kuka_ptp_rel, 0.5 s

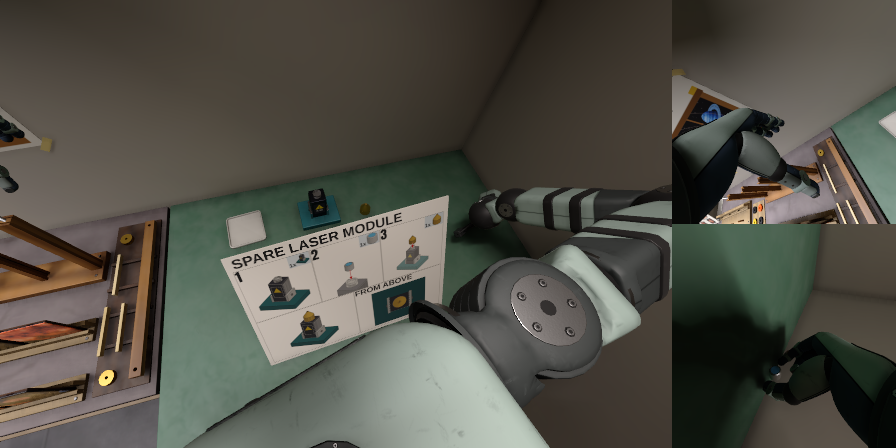R joints 90 97 43 103 20 61 -87, 260 -639 13, -37 -59 -72, 85 -52 -1, 17, tips 13 19 104, 13 60 105, 5 36 63, -8 34 55. L joints 168 -14 -21 103 -28 -28 11, 524 212 426, 0 0 -100, -100 0 0, 81, tips 13 10 103, 18 -89 104, 3 -89 105, -11 -90 102. Torso joints 769. Base. Head -29 60. Camera 111 -34 685, 43 -24 -87, -48 -88 0

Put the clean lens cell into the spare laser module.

R: PTP_REL {A1 -0.09, A2 -0.31, A3 -0.27, A4 -0.31, A5 -0.21, A6 -0.15, A7 0.22}
R: GRIP(10.8)
R: SET_thumb({thumb_x -0.1, thumb_y 4.1, thumb_z 0.0})
R: SET_index({index_x 0.1, index_y -3.6, index_z 0.0})
